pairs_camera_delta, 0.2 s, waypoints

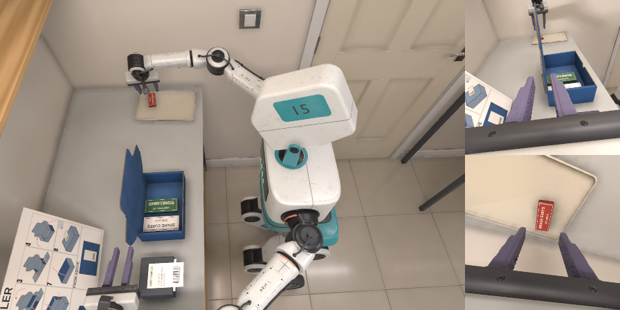R -377 -294 1430, -9 17 98, -98 16 -11, 63. L -322 289 944, -7 -62 78, 100 -6 4, 30. Base. Camera 2005, 1 -52 -86

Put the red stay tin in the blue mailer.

R: position x=+0 y=+0 z=+0 rotation rx=+0.0 ry=+0.1 rz=+0.0 grip=-1 | L: position x=+0 y=+0 z=+0 | base forward=+0 left=+0 turn_left=+0.0
